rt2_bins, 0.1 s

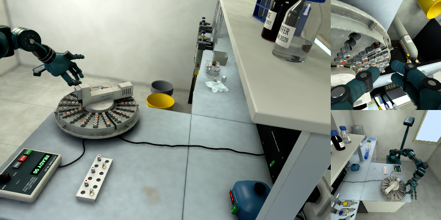R 830 64 1024, 48 -45 -75, 87 37 33, 16, tips 0 -19 144, 35 102 129, 12 15 146, -12 15 146, -35 102 129. Camera -47 -367 1525, 83 5 -55, 13 -99 11

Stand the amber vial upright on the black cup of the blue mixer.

0 128 128 127 128 128 128 222 128 128 128 128 128 128 128 128 128 128 128 128 128 128 128
